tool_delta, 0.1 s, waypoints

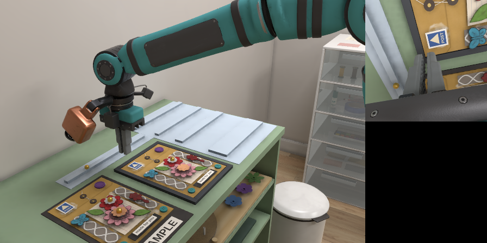R -159 442 794, 0 100 0, 83 0 -56, 5. Camera 494, -1 42 91, 100 2 0

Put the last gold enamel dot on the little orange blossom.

R459451502500500500502
